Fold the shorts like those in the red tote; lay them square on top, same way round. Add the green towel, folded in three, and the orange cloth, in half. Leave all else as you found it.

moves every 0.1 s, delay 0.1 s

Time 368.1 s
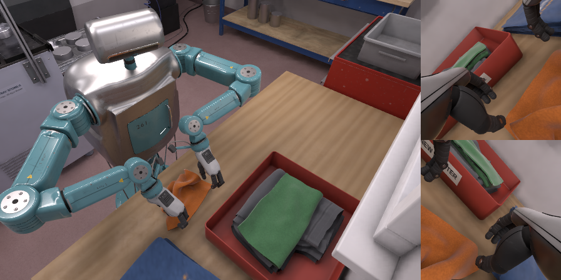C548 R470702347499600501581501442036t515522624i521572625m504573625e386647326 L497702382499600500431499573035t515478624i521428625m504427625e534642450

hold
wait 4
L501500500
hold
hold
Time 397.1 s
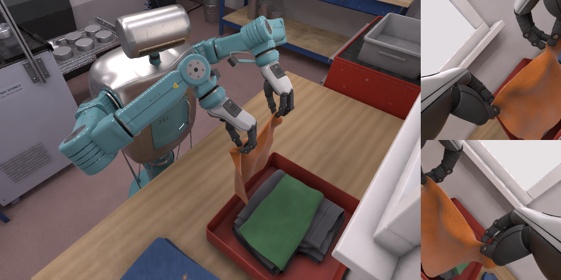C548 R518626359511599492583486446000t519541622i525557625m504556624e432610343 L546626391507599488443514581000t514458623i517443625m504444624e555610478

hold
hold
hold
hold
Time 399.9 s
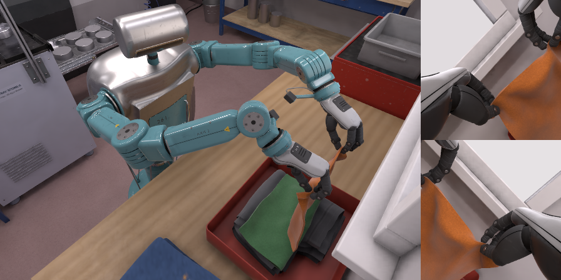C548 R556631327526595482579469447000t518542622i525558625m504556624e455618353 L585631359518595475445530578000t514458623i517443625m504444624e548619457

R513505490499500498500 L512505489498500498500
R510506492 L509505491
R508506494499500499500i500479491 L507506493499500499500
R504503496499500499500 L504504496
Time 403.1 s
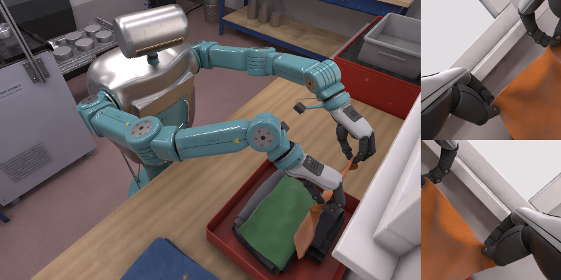C548 R562633322528594481578466448000t516541622i516558625m504556624e462620358 L590633354520594473446534577000t514458623i517443625m504444624e543621449

hold
hold
hold
hold
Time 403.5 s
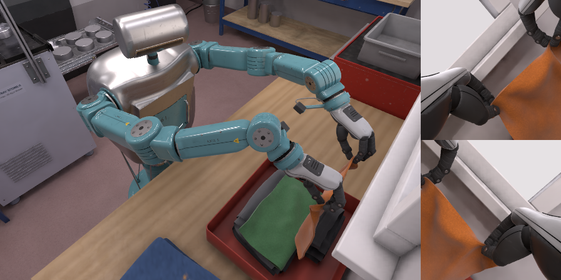C548 R562633322528594481578466448000t516541622i516558625m504556624e462620358 L590633354520594473446534577000t514458623i517443625m504444624e543621449

hold
hold
hold
hold
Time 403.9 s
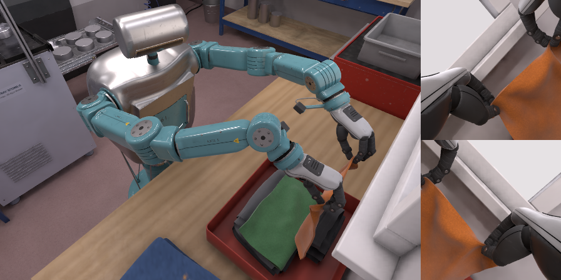C548 R562633322528594481578466448000t516541622i516558625m504556624e462620358 L590633354520594473446534577000t514458623i517443625m504444624e543621449

hold
hold
hold
R499504502 L498504501
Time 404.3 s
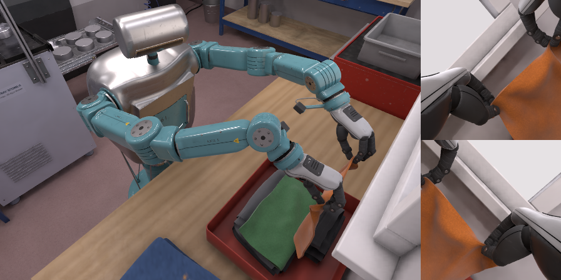C548 R562633322528594481578466448000t516541622i516558625m504556624e462620358 L590633354520594473446534577000t514458623i517443625m504444624e543621449

R497509503 L497508502
R494512505501500501500 L494511505501500501500e511503513
R491511507e488500487 L492511508
R488509510501500502500e486499487 L488510510502500501500
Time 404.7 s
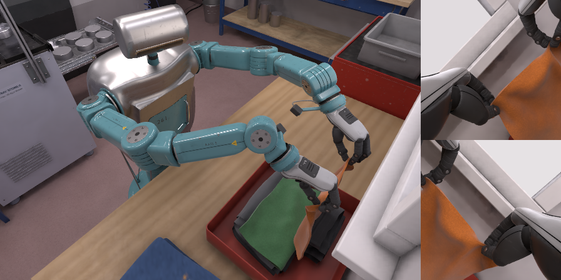C548 R560637324528594481579467448000t516541622i516558625m504556624e459622355 L588637355519594474446533577000t514458623i517443625m504444624e546622452

R485507513502500502500 L485508513502500502500
R484510514502500503500 L484510514503500502500
R483510514502500503500 L484510514503500502500
R482513515502500504500 L482512515503500503500
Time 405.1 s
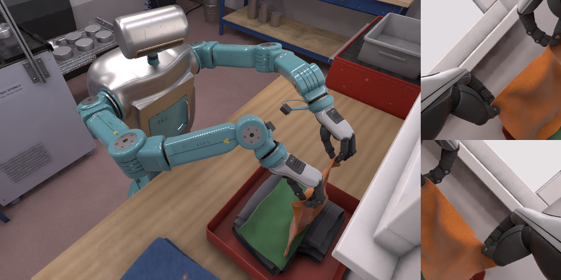C548 R554641329525595483579470447000t516541622i516558625m504556624e453622349 L582641361518596477445529578000t514458623i517443625m504444624e552623460

R482515515502500504500 L482515515503500503500
R483517515503500504500 L483517515503500503500
R484518515503500504500 L483519514504500503500
R484519514503500504500 L483519514504500503500
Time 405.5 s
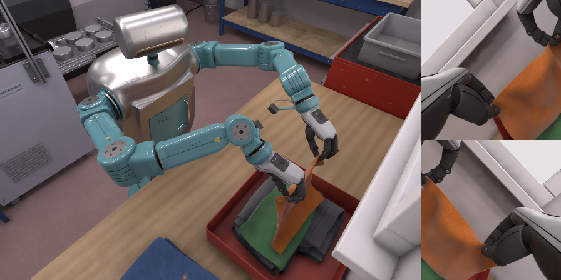C548 R547647336520597486581476446000t516541622i516557625m504556624e447624345 L575647367515597480444524579000t514458623i517443625m504444624e556625466

R484521513503500505500e491503494 L484521513504501503500e505503510
R485521513503500504500 L485521513504501503500
R486519512502500504500 L486520512504500503500
R487519511502500503500 L487519511503500503500
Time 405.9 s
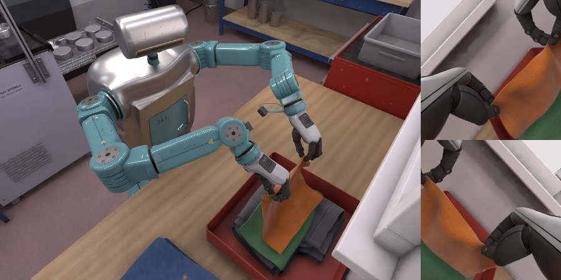C548 R540656342515598490582482445000t516541622i516557625m504556624e443626342 L568656373511598486444518581000t514458623i517443625m504445624e558627471

R489517510502500502500 L489517510502500502500
R491514509502500502500 L490513508502500501500
R492510507501500502500 L492510506502500501500
L496506504
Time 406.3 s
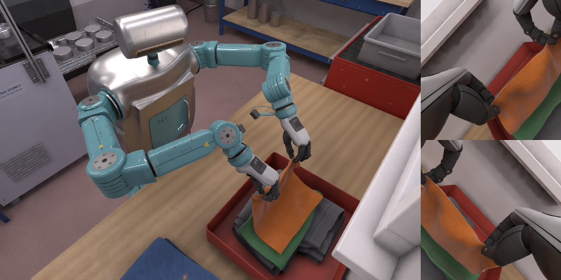C548 R536662346512599492582486445000t516541622i516557625m504556624e441629340 L564662377509599489443514581000t514458623i517443625m504445624e560630474

R499502501
L500500500
hold
hold
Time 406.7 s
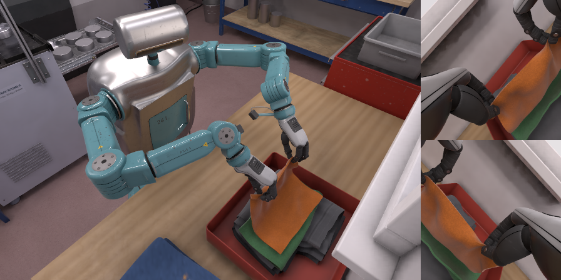C548 R535663346511599492582486445000t516541622i516557625m504556624e440629340 L563663378508599490443513581000t514458623i517443625m504445624e560630474

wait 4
R503501497 L503501497
R506502494 L507502494500501500500
R509505492 L510503492500502501500
R510506491500500501500 L511504491501502501500
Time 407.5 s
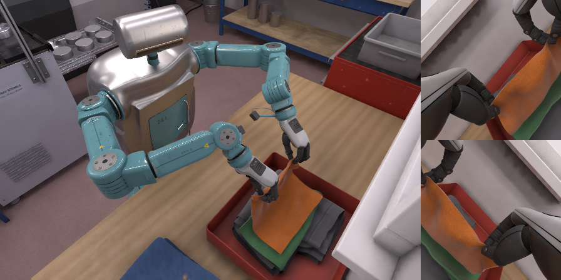C548 R536664345511599492582486445000t516541622i516557625m504556624e441630340 L564664377508599490444513582000t514458623i517443625m504445624e560631473

R511507491 L512506490
R511508490 L512507489500502500500
R512512489501500501500 L514508488500503500500
R514514488t503524489 L516510487501503500500
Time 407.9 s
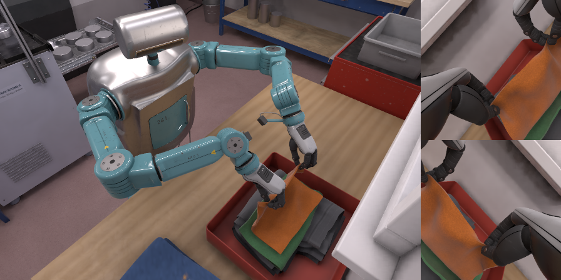C548 R541667341510599492582487445000t516541622i516557625m504556624e444631341 L569666372507599490446512583000t514458623i517443625m504445624e559632470

R515517487501500501500 L517513486501503500500
R515519487e512505507 L516515486501503501500
R513521488501500501500e511507507 L515516487501504501500
R512520490 L514518489501504500500
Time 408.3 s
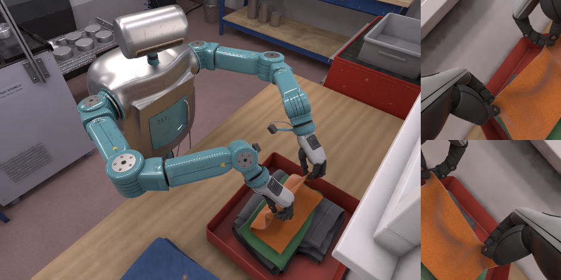C548 R546674336508599494583490445000t516541623i516557625m504556624e449635344 L576671367506600492450510586000t514458623i517443625m504445624e556635464

R510522491500500501500 L513518490501503500500
R509521492500500501500 L511518491501503500500
R507518493 L509515493500503500500
R506516495 L507514494500502500500
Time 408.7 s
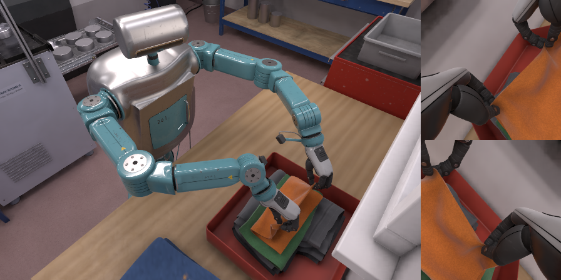C548 R551682332507600495583492445000t516541623i516557625m504556624e454639347 L581679362504600494454508589000t514458623i517443625m504445624e553639458

R505514496500500500500 L506512495
R503514497 L505511496500501500500
R502512497501500501500 L503510497501502500500
R502510498 L502509498
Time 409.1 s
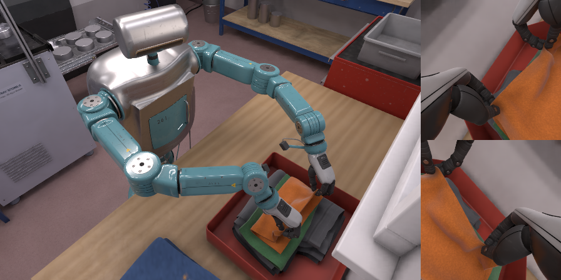C548 R553689330506600496583492445000t516541623i516557625m504556624e456642348 L583684360504600494456507590000t514458623i517443625m504445624e551642454

R501506499 L501505499500501500500
Rm500492497 L501502500
hold
hold
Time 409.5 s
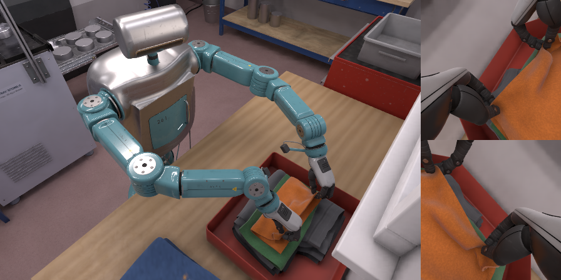C548 R553691330506600496583493445000t516541623i516557625m504556624e457644349 L584686359504600494458507591000t514458623i517443625m504445624e550643453

Rm501492496
hold
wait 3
R497491501499497500500 L498492502500499500500
R495482503499494499500 L495484504499498500500e507489510
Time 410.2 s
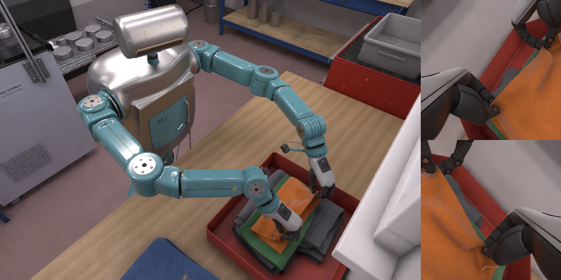C548 R553691330506600496583493445000t516541623i516557625m504555624e457644349 L584686359504600494458507590000t514458623i517443625m504445624e550643453

R493477504499493499500 L493480507499498499500
R492479506500493499500 L492481509499498500500
R490479508500493499500e485488490 L490481510499498500500
R487480510500493499500 L488480510499497500500
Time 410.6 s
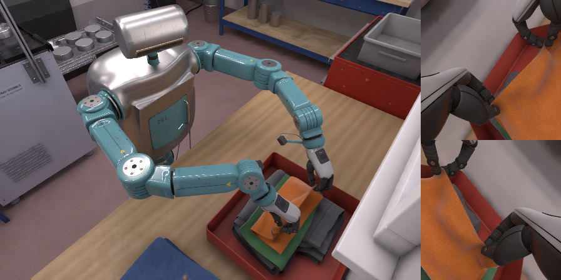C548 R550682332508600496588491454000t516541623i516557625m504555624e453641346 L581678362504600493455508589000t514458623i517443625m504445624e553639458

R485480511500493499500 L486481512499497500500
R484483511500493499500 L486484512499498500500
R485486511500494500500 L487487512
R486488510500495500500 L488489511500499500500
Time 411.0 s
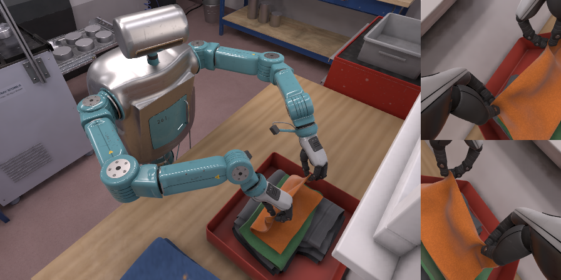C548 R544675337510599496592489463000t516541623i516557625m504555624e445637341 L575671367505599491452510587000t514458623i517443625m504445624e556635464

R487490510500495499500 L489490510500499500500
R488492510500495499500 L489491510499499500500
R488493509500495500500 L489493509499499500500
R489495508500496500500 L491495509
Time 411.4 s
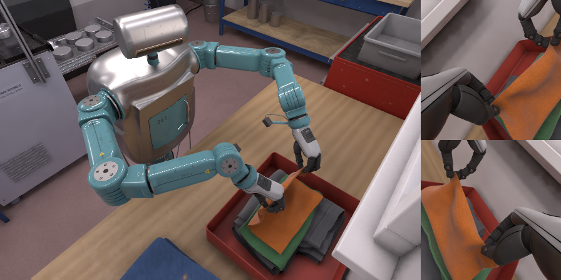C548 R539670341511599496595488470000t516541623i516557625m504555624e440636339 L571667372506599490451512586000t514458623i517443625m504445624e558633469

R494497505500497500500 L494498505
R498499502
hold
hold
